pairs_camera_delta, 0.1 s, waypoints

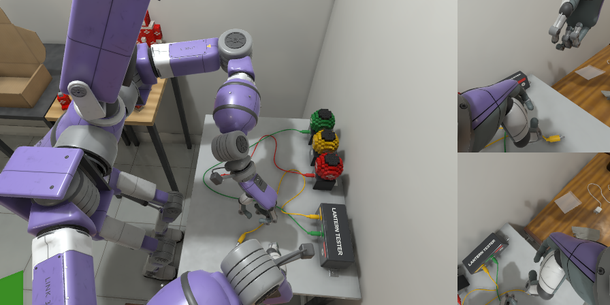R 105 227 600, 16 -20 97, 26 95 15, 9, tips 18 29 106, 18 64 107, 7 43 74, -10 40 66. L 69 181 753, -13 79 60, -92 -32 21, 9, tips 17 -30 106, 18 -64 108, 6 -43 74, -10 -40 66. Base. Camera 823, -2 -58 -81

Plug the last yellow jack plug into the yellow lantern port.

R: position x=+0 y=-1 z=+0 rotation rx=+0.2 ry=+0.0 rz=-0.2 grip=+1 thumb thumb_x=+0 thumb_y=+0 thumb_z=+0 index index_x=-1 index_y=+0 index_z=+1 middle middle_x=+0 middle_y=+0 middle_z=+0 ring ring_x=+0 ring_y=+0 ring_z=+0 | L: position x=-21 y=+17 z=+12 rotation rx=-0.4 ry=+12.8 rz=+14.7 grip=-1 thumb thumb_x=+0 thumb_y=+0 thumb_z=+0 index index_x=-1 index_y=+0 index_z=+0 middle middle_x=+1 middle_y=+0 middle_z=-1 ring ring_x=+0 ring_y=+0 ring_z=+0 | base forward=+1 left=+1 turn_left=+0.0
